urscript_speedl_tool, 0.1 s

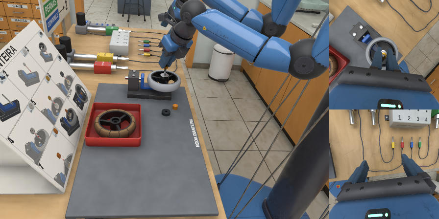R 44 369 1091, -42 89 18, -19 -28 94, 94. L 41 393 824, -27 89 37, 81 0 59, 16. Camera 532, 6 59 81, 100 -10 0

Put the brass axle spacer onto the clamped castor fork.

speedl(in_tool([0.000, 0.000, 0.000, 0.00, 0.00, 0.00]), a=5) # right
rq_move(0) # right
speedl(in_tool([-0.023, -0.001, 0.050, 0.00, 0.00, 0.00]), a=5) # left
rq_move(255) # left
